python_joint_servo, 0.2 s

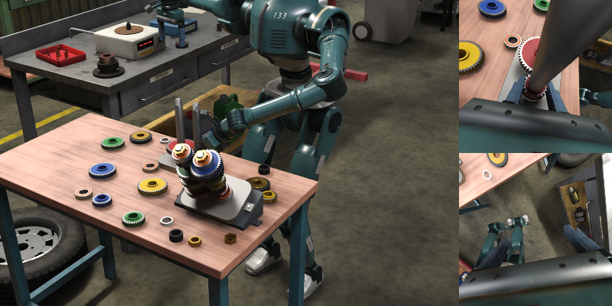R joints 109 89 -81 132 -70 110 -133, 279 -348 301, -1 0 -100, 0 -100 0, 110. L joints 77 41 -104 88 -61 29 -53, 518 72 66, 19 -70 -69, -97 -26 0, 41. Torso joints 415. Base. Camera 1636 1449 985, -60 -66 -46, -73 68 -2
right.servo_j([1.898, 1.547, -1.420, 2.301, -1.227, 1.921, -2.327])
right.gripper.move(0.110)
left.servo_j([1.342, 0.716, -1.822, 1.539, -1.062, 0.502, -0.923])
left.gripper.move(0.041)
torso.move(0.415)
base.move(0.000, 0.000, 0.000)

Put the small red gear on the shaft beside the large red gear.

left.servo_j([1.345, 0.717, -1.826, 1.541, -1.063, 0.505, -0.917])
left.gripper.move(0.056)
